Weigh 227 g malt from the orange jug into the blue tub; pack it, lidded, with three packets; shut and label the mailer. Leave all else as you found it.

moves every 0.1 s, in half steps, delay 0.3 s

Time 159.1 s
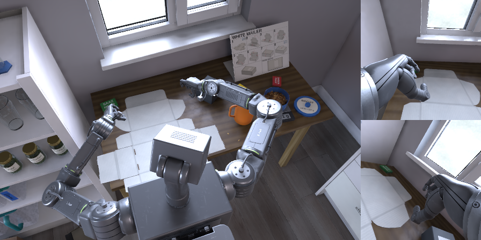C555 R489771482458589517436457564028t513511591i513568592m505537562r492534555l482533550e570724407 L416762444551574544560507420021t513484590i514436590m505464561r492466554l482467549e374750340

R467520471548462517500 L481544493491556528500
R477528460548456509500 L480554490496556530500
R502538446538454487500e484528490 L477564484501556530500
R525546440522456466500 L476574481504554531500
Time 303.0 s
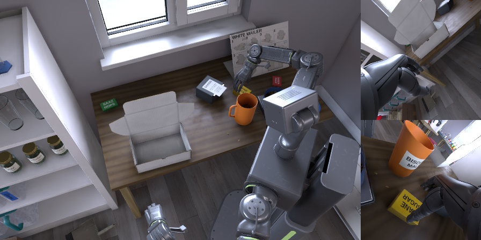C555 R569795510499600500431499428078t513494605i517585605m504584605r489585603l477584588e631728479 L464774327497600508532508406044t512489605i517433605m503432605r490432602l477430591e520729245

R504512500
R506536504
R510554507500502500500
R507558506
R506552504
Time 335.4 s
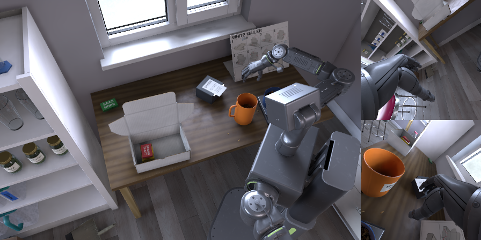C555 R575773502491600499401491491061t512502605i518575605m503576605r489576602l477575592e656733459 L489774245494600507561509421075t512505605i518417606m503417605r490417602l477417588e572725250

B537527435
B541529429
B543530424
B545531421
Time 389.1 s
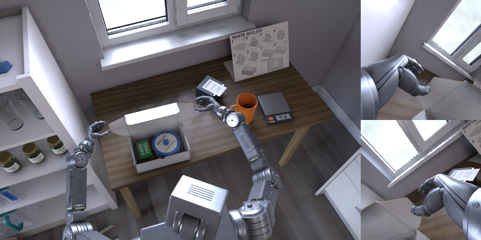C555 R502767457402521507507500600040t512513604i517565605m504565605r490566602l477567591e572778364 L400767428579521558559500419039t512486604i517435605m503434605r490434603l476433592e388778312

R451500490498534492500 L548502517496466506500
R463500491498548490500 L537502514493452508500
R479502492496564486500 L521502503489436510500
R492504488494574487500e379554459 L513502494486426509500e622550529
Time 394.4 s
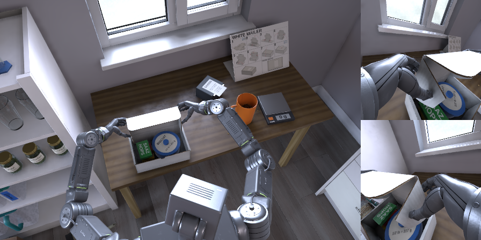C555 R482768441428558463452496588062t512502604i517577605m504577605r490577602l477577591e565763377 L426768424581558508507505400061t512497604i518424605m503424605r490423603l477422590e388764326

R513550452538500511500t502500500 L515552451538500511500t502500501
R511548462536500512500t502500501m499498501 L510550460536500510500r499502500
R509536476526500508500t502501501 L506536475525500506500m500503500
Rt502501501 L503522488t501499500i500502501m500501500r499500500l500501501
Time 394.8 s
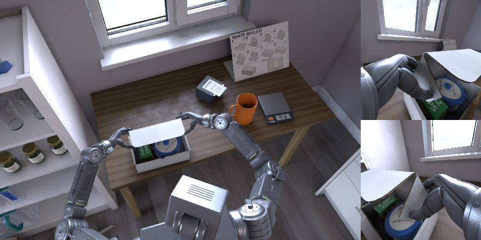C555 R485775431424560475452475584063t512502604i517577605m504578605r490578602l477577591e575771368 L429775415577560519505525403064t512498604i518423605m504422605r490421602l477422590e384771313

Rm500499500l500499500 L501510497503500501500t501494500i500504501m500502500r499501500l500505501
Rt501506500i500497500l500496501 Lt501489500i500507500m499503500
Rt501512500i500494500m500497499 Lt501485500i500508500m499504500
Rt501518499i500491500m500495499r499497500 Lt501490500i500506500m499503500
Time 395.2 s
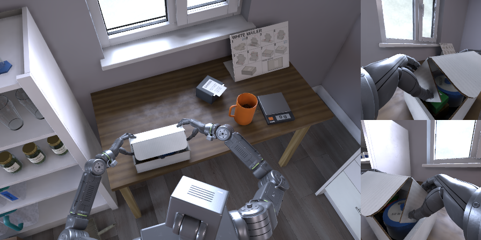C555 R486781427422560483453461579063t512501605i517577605m503577606r490578602l477577591e578778360 L430780411575560528504539408063t512499605i518424606m504422605r490420602l477422591e385777305

Rt501514500m500496500 L499502498t501492500i499507500m500505500r500502500l500503500
Rt501513498i500490500m500492500l499499499 L499502498t501494499i499508499m500506499l500505500
Rt501507499m500491500r500498500l499495499 Lt501497500i499506500m500505500
Rt501503499l499494499 Lt501500500i500504500
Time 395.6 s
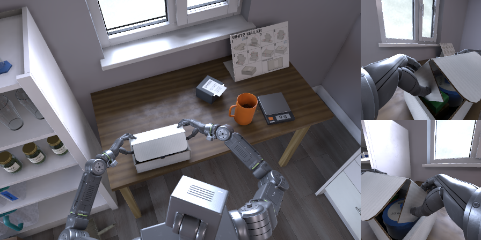C555 R486781427422560483453461579048t512512605i517572605m504575605r490577602l478571593e578778360 L430781411575560528504538408050t512489605i518428606m504424605r490421602l477427591e385778305

Rt501499500m500493500r500498500l499495498 Lt501502500i500502500m499502500
Rt501498500i500497499 Lt501503500i500501500
Rt501497500m499496499
Rt501497500 Lt501502500m500501500
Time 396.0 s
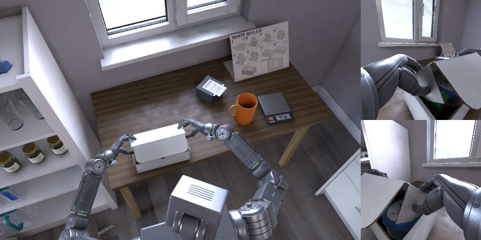C555 R486781427422560483453462580038t512518604i517567606m504571605r490575602l477564592e578778360 L430781411575560528504538408047t512488605i518431606m504427605r490423602l477432591e385778305

Rt501497500i500499500 Lt501502500i500499500
Rm500497500
Rt501498501i500500501 Lt501502500
hold
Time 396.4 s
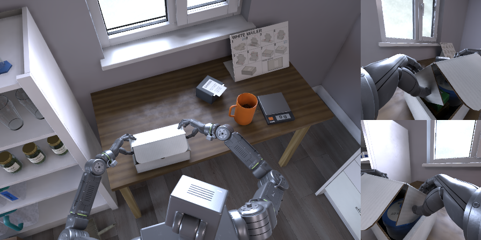C555 R486781427422560483453462580040t511515604i518566605m503570605r490574602l477563592e578778360 L430781411575560528504538408049t511491605i518431606m503427605r490423602l477432591e385778305

hold
R512492501t502499500 L501498497499504503500
R527484505t502495500i500503500m500501500r500502501l500504500 L501498497500508504500
R542470505498502501500t501486501i500513501m500510501r500509501l500512499 L501496497499512507500
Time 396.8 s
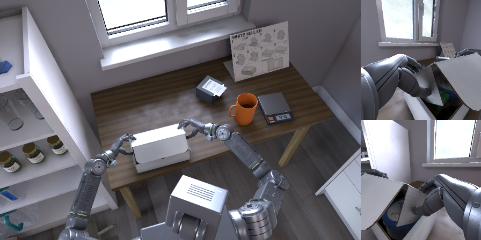C555 R486781427422560483453462580043t511513605i518566606m503570606r490574602l477563592e578778360 L430781411575560528504538408051t511492605i518430606m504427605r490423602l477432591e385777305

R549460497496506502500t501481500i500518500m500518500r500513500l499520496 L501496497497514508500t501501500m500501500
R542452472493512503500t500482498i500517498m500517499l500520494 L501496497498514510500
R528450445491516504500i500510497r500507499 L501496497498514510500
R502454428486518504500r500504500 L500496496498514510500
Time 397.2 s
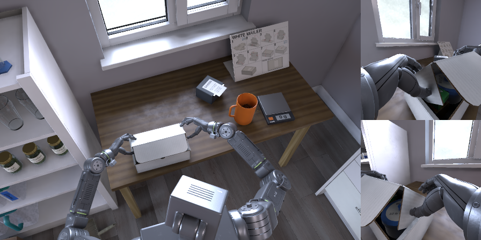C555 R491778428422560483454462580059t512504606i518575607m503576607r490580603l476571591e580777360 L430781411574562524498537407052t511492605i518430606m504426605r490423602l477432591e385777306

R480464428486516502500 L500496496498514510500
R457480445485510500500 L501496497497514508500
R445494466487504500500 L501498497499512507500
R445502481488502499500 L499498498499510507500
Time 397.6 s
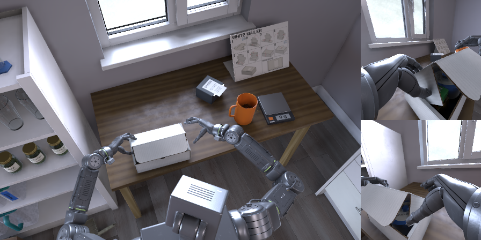C555 R494770420419558487462466586081t512490603i518586605m503589605r489590602l476587586e590772356 L429781411572567517488536407053t511493605i518429605m503426605r490423602l477432591e385775309

R457502489493500499500 L501498497498508505500
R474500492496500500500 L501498497t501503500i500497500m500499500r500502500l500495501
Lt501505500i500494500m500497500r500501500l500492500
Li500494500
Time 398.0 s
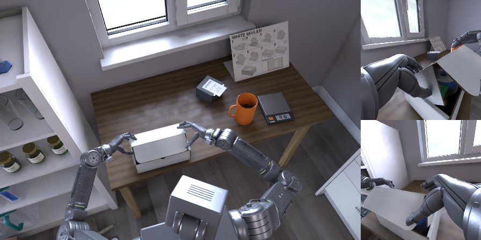C555 R486769414419557486465473590081t512490603i517585605m503589605r489590602l476588586e588772357 L429780410570570511481534408054t512493605i518428605m503426605r490423602l477432591e385774312

Lm500498500r500499500
Lt500501500i500500499l500497499
Li500501500
Li500501500m500501500
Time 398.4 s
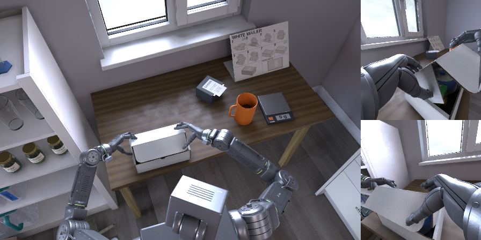C555 R484769414419557485465475590081t512490603i517585605m503589605r489590602l476588586e586774358 L429780410570571510479533408062t513497605i518422606m503423605r490423602l477425591e385773313

hold
R502500499
hold
Lm500502501
hold
R501500497 Lr499501500
Lm500502500
hold
Lr500501501
Lm500502500
hold
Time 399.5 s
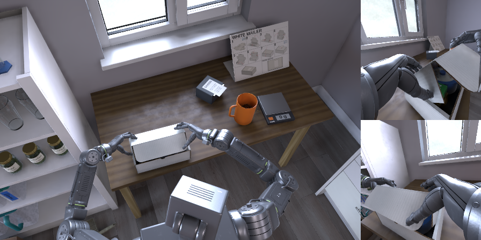C555 R484769414419557485465475590081t512490603i517585605m503589605r489590602l476588586e586774358 L429780410570571510479534408063t513498605i518423605m503423605r489423603l477422591e385773313

Lm500503500
hold
hold
Lr501501500
Lr501501499
hold
hold
hold
hold
Lm500503500
hold
Lr499500500
hold
Lr499500501
hold
Lm500504500r500501501
hold
hold
Lr501501500
hold
hold
Lr500501499
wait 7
Lr500500501
hold
hold
Lr500501500
hold
Lm500504499
hold
hold
Lm500504500
hold
hold
hold
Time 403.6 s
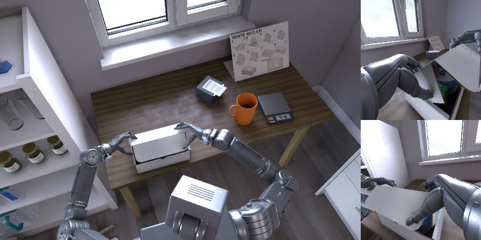C555 R484769414419557485465475590081t512490603i517585605m503589605r489590602l476588586e586774358 L429780410570571510479533408062t513498605i518423605m503423605r490423602l477422591e385773313

Lm500504501
hold
R498502505495500498500
R494512520482498495500
R488522532480498494500
R487528535489498496500
R489532534
R489532534500500500500
R491526528
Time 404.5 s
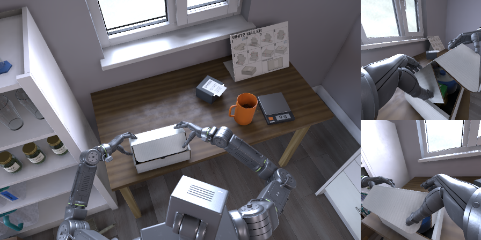C555 R483771417420557480464482592081t512489603i517585605m503589605r489590602l476588586e583773361 L429780410570571510479533408062t513498605i518423605m503423606r490423602l477422591e385773313

R495514518t499503501
R499506507499502498500t499504501 Lm500504499
hold
Rt498504501
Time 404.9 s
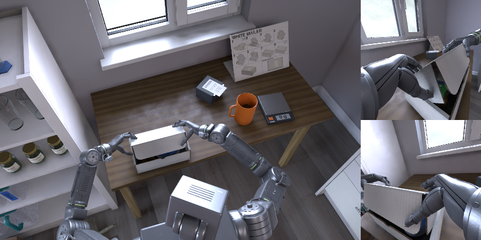C555 R481777423421557478463484592081t513487602i517585605m503589605r489590602l476588586e579775363 L429780410570571510479533408062t513498605i518423605m503424606r490423602l477422591e385773313

hold
hold
Rt498503501 Lr500501499
Rt497504501
